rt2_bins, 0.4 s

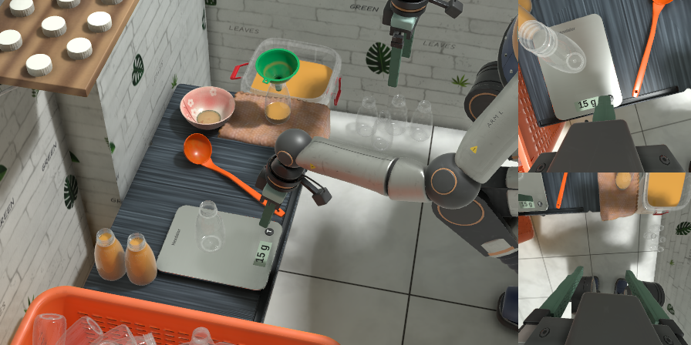R 342 59 558, 0 0 -100, 0 -100 0, 80. L 504 346 346, 24 1 -97, -3 -100 -1, 0. Camera 105 1316 1647, 26 -62 -74, -93 -38 -1

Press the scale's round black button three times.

0 128 128 128 128 128 128 0 128 123 120 128 128 128 254
